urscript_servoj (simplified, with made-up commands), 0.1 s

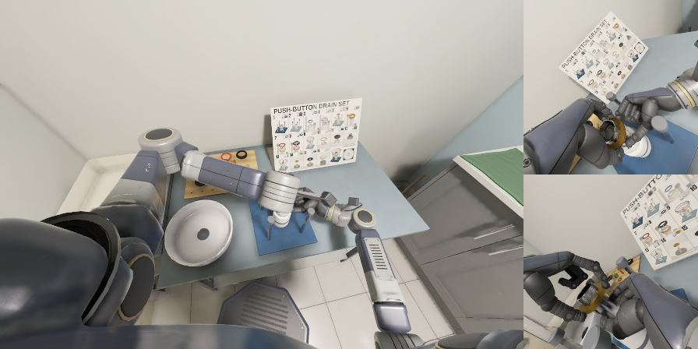R joints 67 16 -78 85 99 -67 -3, 406 4 138, -42 90 -14, 91 42 0, 14, tips 15 26 124, 15 65 125, 7 45 62, -10 43 56, -22 42 51. L joints 18 77 -93 117 41 -98 96, 401 10 179, 0 -1 -100, -100 -1 0, 49, tips 15 -16 124, 24 -80 125, 6 -80 125, -10 -40 65, -21 -40 59. Torso joints 629. Base. Head 13 52. Camera 107 17 664, 60 14 -79, 23 -97 0
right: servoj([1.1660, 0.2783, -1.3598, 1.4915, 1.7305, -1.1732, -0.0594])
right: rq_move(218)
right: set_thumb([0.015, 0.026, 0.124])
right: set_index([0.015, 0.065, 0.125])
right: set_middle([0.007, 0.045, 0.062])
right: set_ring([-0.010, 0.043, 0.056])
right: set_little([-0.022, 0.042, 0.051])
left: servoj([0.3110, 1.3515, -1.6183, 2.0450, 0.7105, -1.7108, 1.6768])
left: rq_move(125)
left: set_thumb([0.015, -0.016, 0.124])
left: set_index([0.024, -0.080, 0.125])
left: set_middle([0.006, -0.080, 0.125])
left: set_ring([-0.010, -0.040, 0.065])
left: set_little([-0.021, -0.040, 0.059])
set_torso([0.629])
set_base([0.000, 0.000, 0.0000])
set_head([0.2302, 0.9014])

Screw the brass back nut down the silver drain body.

right: servoj([1.1664, 0.2774, -1.3604, 1.4916, 1.7287, -1.1726, -0.0594])
right: rq_move(255)
right: set_thumb([0.019, 0.062, 0.110])
right: set_index([0.021, 0.033, 0.111])
right: set_ring([-0.011, 0.042, 0.056])
right: set_little([-0.021, 0.041, 0.052])
left: servoj([0.2652, 1.3439, -1.6101, 2.0234, 0.7126, -1.7877, 1.7579])
left: rq_move(163)
left: set_thumb([0.015, -0.017, 0.124])
left: set_index([0.024, -0.079, 0.125])
left: set_middle([0.006, -0.079, 0.125])
left: set_ring([-0.010, -0.040, 0.066])
left: set_little([-0.021, -0.039, 0.059])
set_base([0.000, 0.000, 0.0001])
